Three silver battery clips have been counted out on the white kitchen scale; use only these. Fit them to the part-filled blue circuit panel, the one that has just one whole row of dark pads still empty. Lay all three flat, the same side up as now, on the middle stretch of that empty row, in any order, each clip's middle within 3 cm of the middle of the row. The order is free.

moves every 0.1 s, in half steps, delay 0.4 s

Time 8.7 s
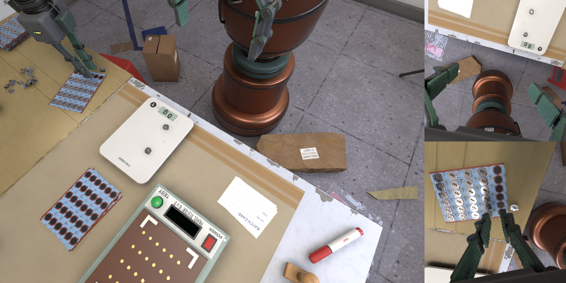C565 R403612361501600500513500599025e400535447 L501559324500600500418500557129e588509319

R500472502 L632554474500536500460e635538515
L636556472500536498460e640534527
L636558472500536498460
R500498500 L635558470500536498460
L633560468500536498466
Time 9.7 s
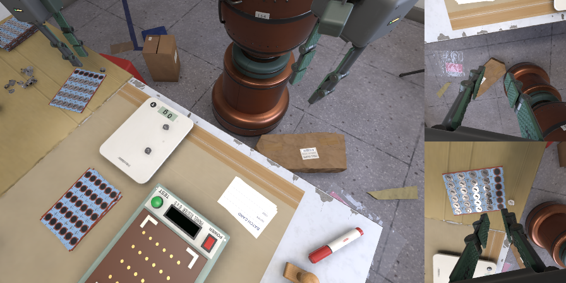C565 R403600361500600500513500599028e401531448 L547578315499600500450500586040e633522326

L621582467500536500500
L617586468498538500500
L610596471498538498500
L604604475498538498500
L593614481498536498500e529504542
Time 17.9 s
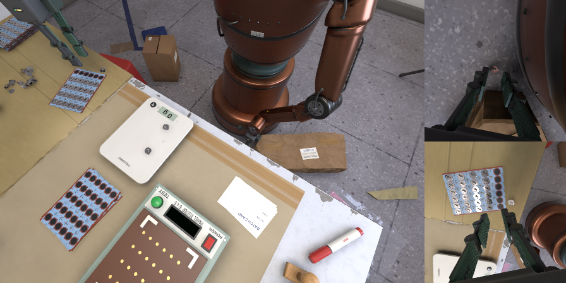C565 R403600362500600500513500599028e398539448 L553799383498600505562497578028e602660363

L498512500
L498514500
L498514500
L500514500
L500514502
L500516500
L500514500
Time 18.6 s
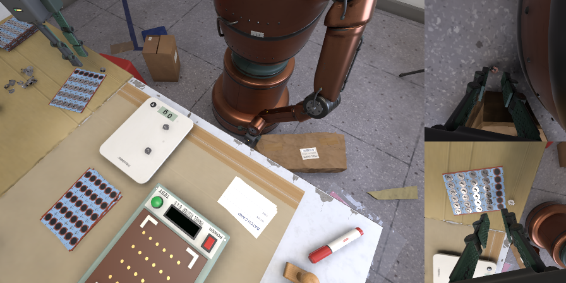C565 R403600362500600500513500599028e398539448 L553801383498600505562497578028e601661365

L500514500
L500512500
L500512500
L500508500
L500508500
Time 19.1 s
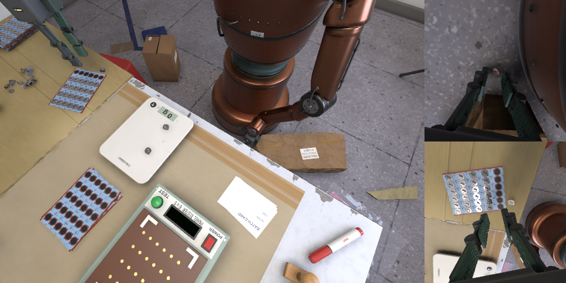C565 R403600362500600500513500599028e398539448 L553804383498600505562497578028e598662367

L500506500
L500506500
L500506500
L500500500
hold
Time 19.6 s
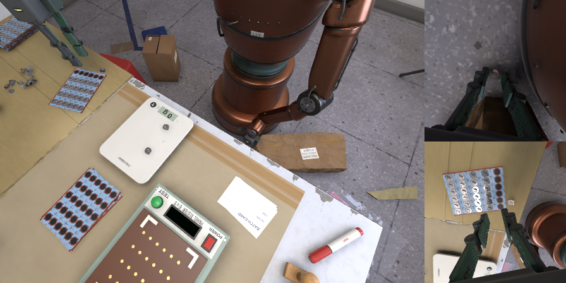C565 R403600362500600500513500599028e398539448 L553806383498600505562497578028e597663369

hold
hold
hold
hold
L500500500500500500488
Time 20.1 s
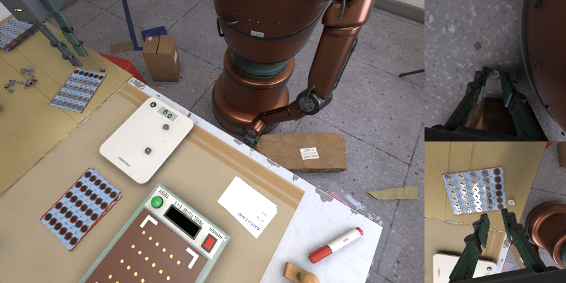C565 R403600362500600500513500599028e398539448 L552807383498600505562498578028e596663370

L502500500
hold
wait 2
L500496500
L500488500500500500495
L500476500
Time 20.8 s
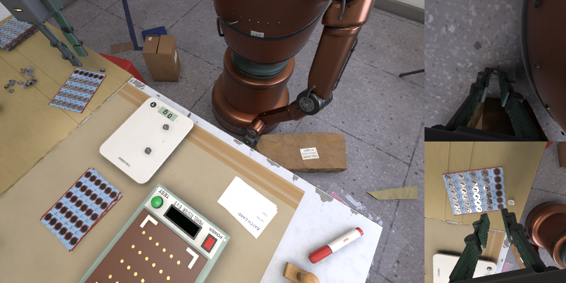C565 R403600362500600500513500599028e398539448 L553807383498600505562498578019e596663370

L498460498
L497440496
L497420492
L496402487
L494388483
L493390479e542450425
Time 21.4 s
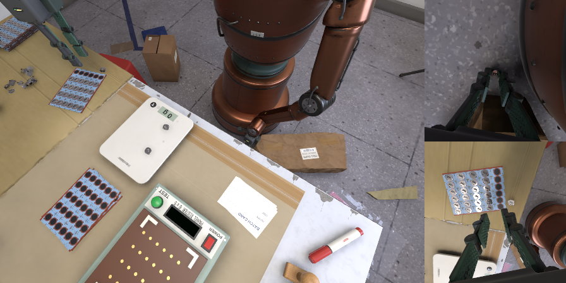C565 R403600361500600500513500599028e398539448 L553804383498600505562498578019e599662367

L491398477
L492428481
L495458489
hold
hold
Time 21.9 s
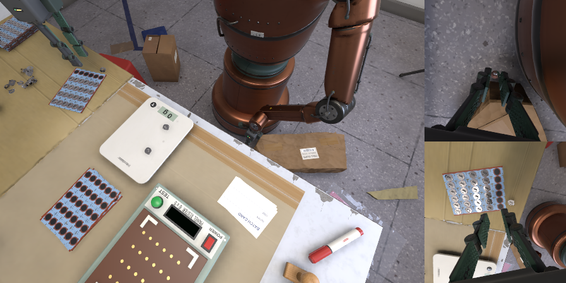C565 R403600362500600500513500599028e398539448 L552785380498600504562498578019e610654354

hold
L507484489
L515466476
L525440457
L533424446
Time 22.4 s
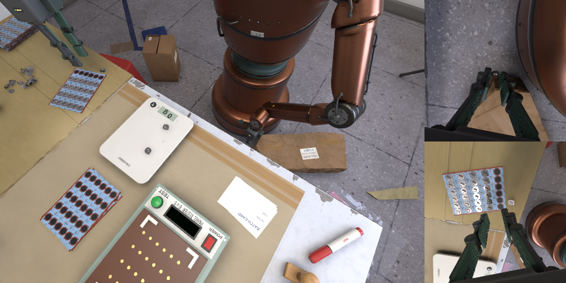C565 R403600361500600500513500599028e398539448 L551775378498600505562498578019e612650348

L540408434
L545396427
L548390421e557396430
L552388420
L554388418
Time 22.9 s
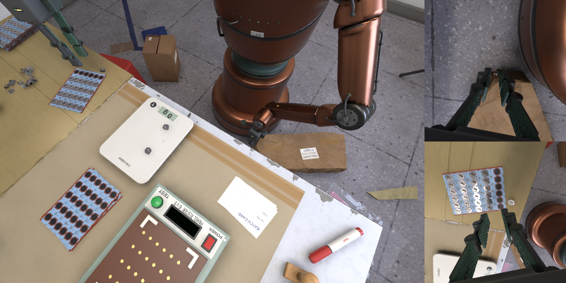C565 R403600361500600500513500599028e398539448 L553770374498600504562498578019e617644342

L556390418
L558390419500498500500
L560392419500494500500
L562392419500492500500
L562394419502492500500
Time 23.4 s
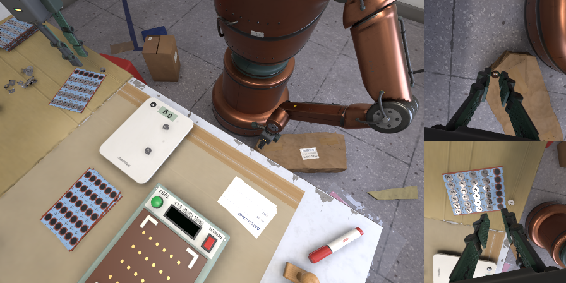C565 R403600361500600500513500599028e398539448 L564746357498600504562498578019e629624330

L565394417500492498500
L566394420500492498500
L566392422500492498500
L566390425500492500500
L563388427500492500500
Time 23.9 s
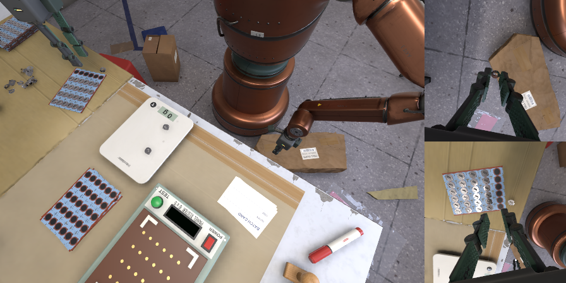C565 R403600361500600500513500599028e398539448 L575727343497600504560498580019e642598324

L561386429500492500500
L559384431500492500500
L556382434502490500500
L554378436
L552374440500492498500
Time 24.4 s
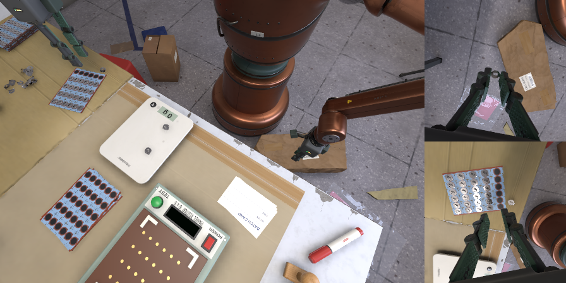C565 R403600361500600500513500599028e398539448 L589703325497600504555498583019e651570328

L545372443500492498500
L541368449500490498500e524432569
L532366452502490500500
L523362457502492500500
L511360461502492500500
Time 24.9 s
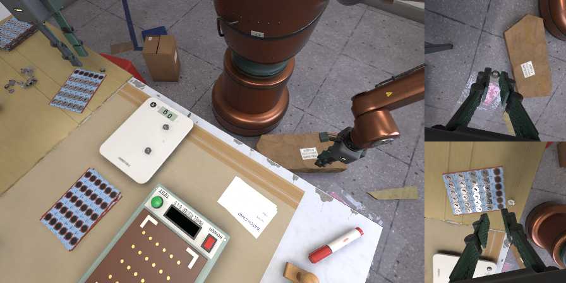C565 R403600361500600500513500599028e398539448 L601678312497600504550498586019e656547339

L498358468502492498500
L483358474502492498500
L468358482500492498500
L453362490500492500500
L438366496500492500500e502510496
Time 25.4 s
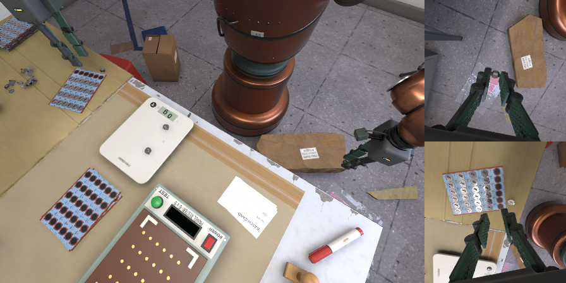C565 R403600361500600500513500599028e398539448 L607651302496600503545499589019e661534353

L425374505502492500500
L414382510502492500500
L404390514502490498500
L395398515502490498500
L385410518502490500500
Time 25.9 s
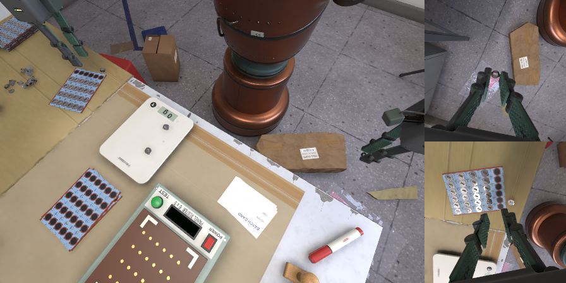C565 R403600361500600500513500599028e398539448 L601623298496600503540499592019e663531359

L377422519502492500500
L370434522500492500500
L362446523500492500500
L358460525500490500500
L356472525500490502500e382532391
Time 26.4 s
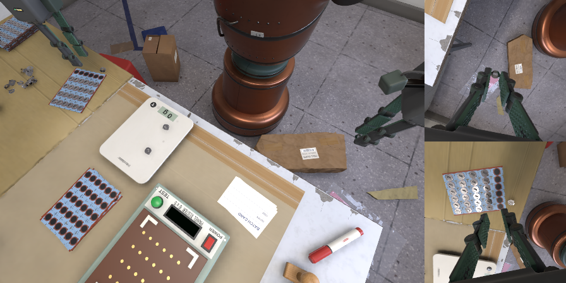C565 R403600362500600500513500599028e398539448 L582600301497600503534498594019e659536348

L354484524500490502500e377526402
L354492524500492502500
L352498526500492502500
L354504526500492502500
L354508524500492502500
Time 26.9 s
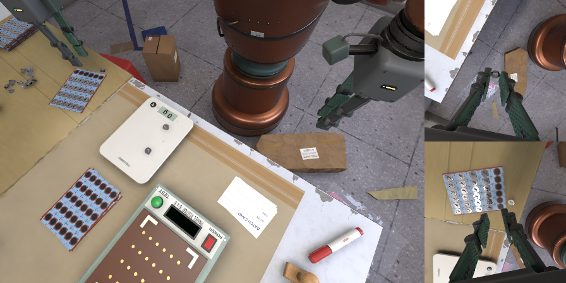C565 R403600361500600500513500599028e398539448 L555590305497600503528498596019e641544325

L354512524500492502500
L354512524e359510468
L354512522
L354512522
L354512522e361492501
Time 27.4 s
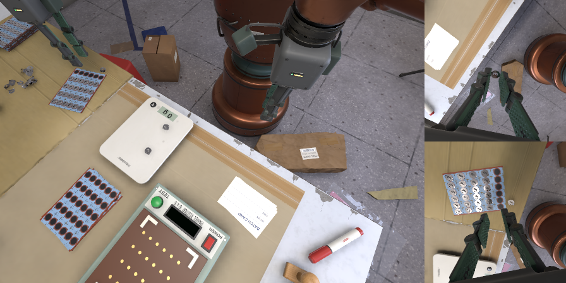C565 R403600361500600500513500599028e398539448 L525589310497600503523498597019e613549309

L354518522e366482512
L354520520e371486518
L358530521e372500523
L361542519
L369558518
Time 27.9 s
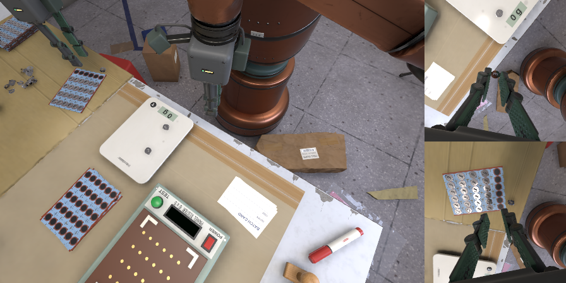C565 R403600361500600500513500599028e398539448 L495592314497600504520497598019e583550304

L379570517
L400576514
L424574509
L447562506
L465548504
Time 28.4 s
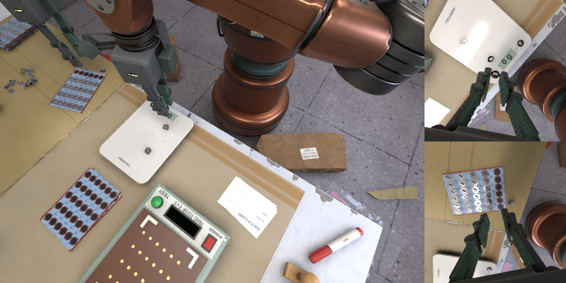C565 R403600361500600500513500599028e398539448 L469597318497600504520497598019e556550309

L482530502
hold
L498504500
hold
hold
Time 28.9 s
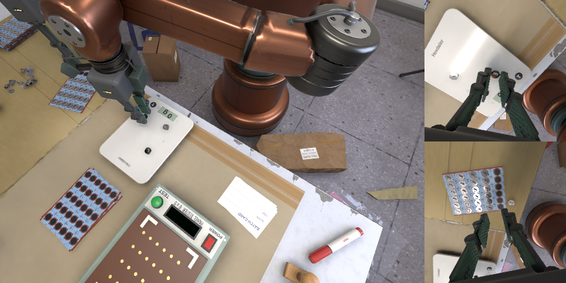C565 R403600361500600500513500599028e398539448 L451612321497600503520497598019e542558314

hold
L502502500
L502504500
L500508500
L500510500
L500510500
hold
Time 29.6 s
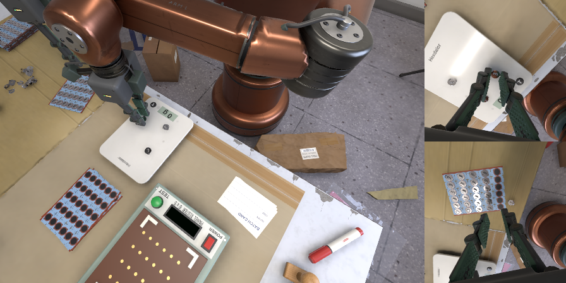C565 R403600362500600500513500599028e398539448 L450614321496600503520498598019e541559314

L502506500
hold
L502504500
L500504500
L500504502
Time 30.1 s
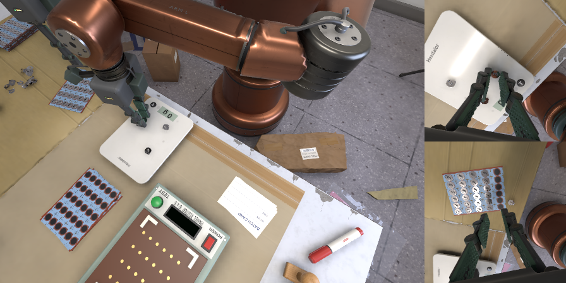C565 R403600361500600500513500599028e398539448 L450616321496600503520498598019e541560314

L500506502
hold
L500500500
hold
hold
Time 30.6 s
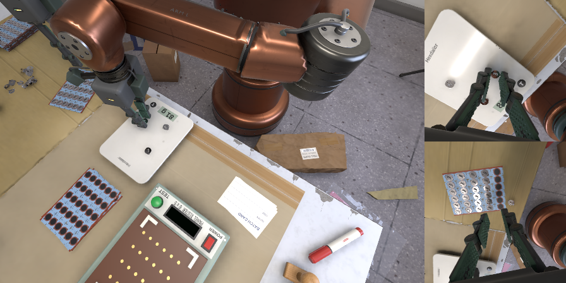C565 R403600361500600500513500599028e398539448 L450617321496600503520498598019e542561313

hold
hold
hold
L502500500500500500510
L502500502500500500507
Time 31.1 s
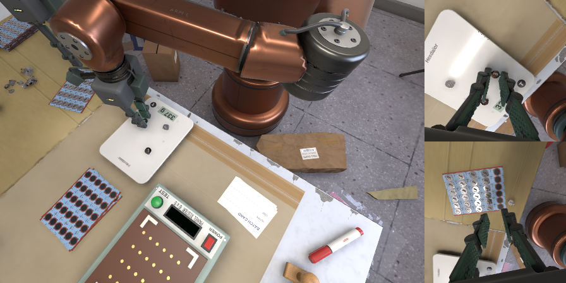C565 R403600362500600500513500599028e398539448 L450617321496600503520498598019e541561313

hold
hold
L500498500
L500492498
L500480498
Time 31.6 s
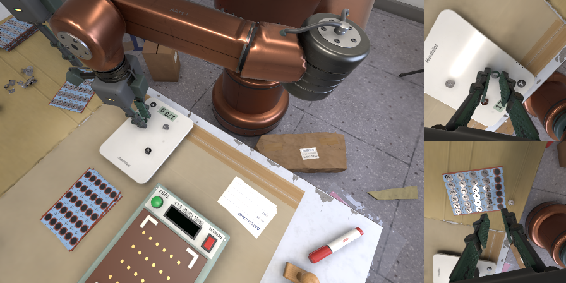C565 R403600362500600500513500599028e398539448 L450617321496600503520498598023e542561313

L506460499
L517440496
R507498495499500496500 L535418490
R516498486497500488500 L554402485
R529500473496502479500 L573398477
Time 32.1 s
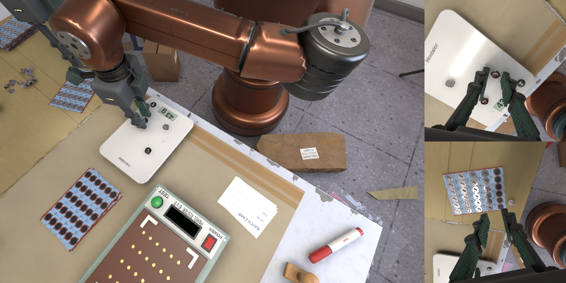C565 R403600361500600500513500599028e398539448 L450616321496600503520498598026e541560314

R539502464495502471500 L592406471e575450477
R550504454494502467500 L605420465e592454475
R559506445492502463500 L616434460e612446477
R566506440492502463500 L622446459e619452480
R568510436492502463500 L628456457e623458485
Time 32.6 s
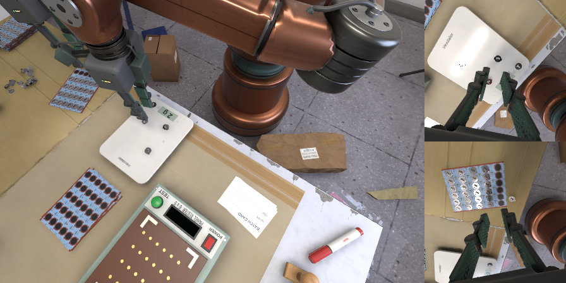C565 R405600360505600499513500599028e398540447 L457600319495600503520498598026e548553312

R569510434492502463500 L630464458
R568512436492502463500 L630470458
R568514438492504463500 L630472458
R568516438492504463500 L632474456
R566518440492504463500 L632474456
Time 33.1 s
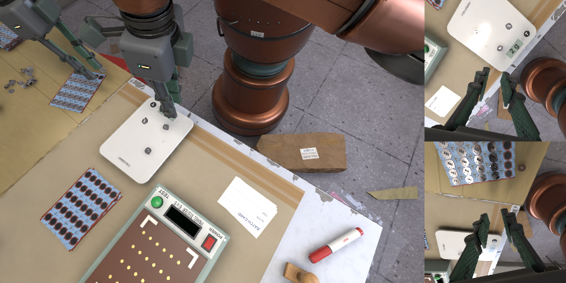C565 R416601349529596495514500599028e398546439 L479587311495600503520499598026e569543307

R562518441492502463500e509552459 L632474458e615492516
R559520445492502463500 L632476458e612492522
R555522448492502463500 L632476458e609492528
R552524456492504463500 L632476458e609494534
R545524459492504463500 L632476458
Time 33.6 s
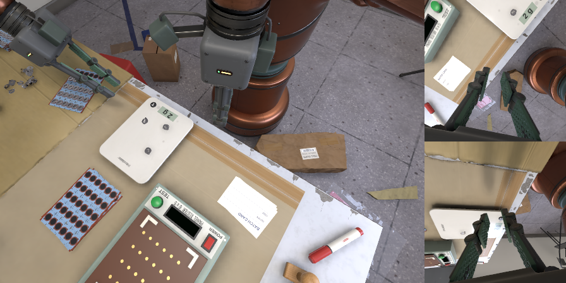C565 R430604336553585491516501599028e400556429 L506581302495600503520498598026e594542307

R538526466492504463500 L632476460
R532526472492504463500 L630476460
R525526479492502463500 L624480461
R516522486492504465500 L615482464
R511518493494502467500 L596484472
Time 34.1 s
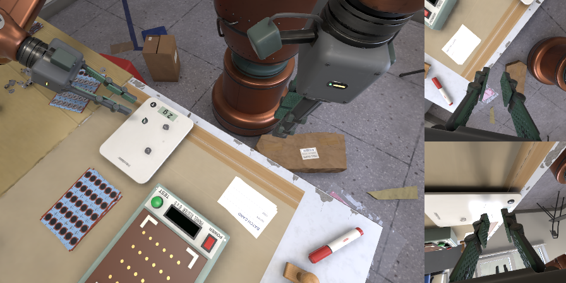C565 R441608326572568486518500598028e402567422 L532576294495600503521498598026e617540313

R504514499495502473500 L575486477
R504510500496502481500 L548490486
hold
R500500500
hold
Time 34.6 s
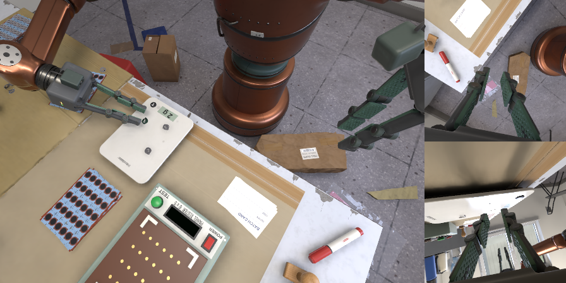C565 R446613322585549483520500598028e404581420 L555572287495600503520498598026e634540321

hold
hold
R502500502500498500500
R500504502500496500500
R500510502
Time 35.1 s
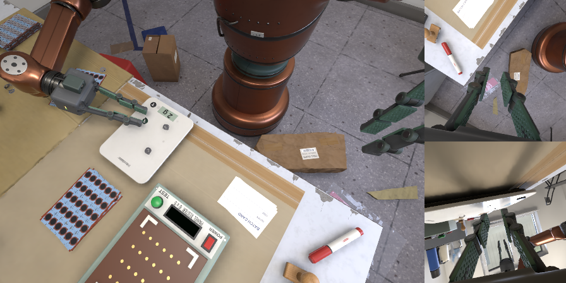C565 R446614321590539481521500598028e404586420 L563571284496600503520498598026e637540323

R500512502500496500500
R502512500
R502510500
R502508500
R500506502
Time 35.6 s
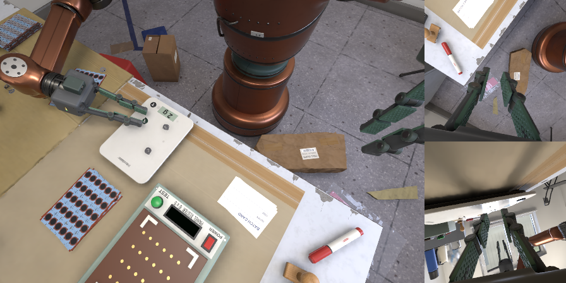C565 R446615322590539482519500598028e405586419 L563571284496600503520498598026e637540323

R500504502
R500504502
R500504502
hold
R500500500
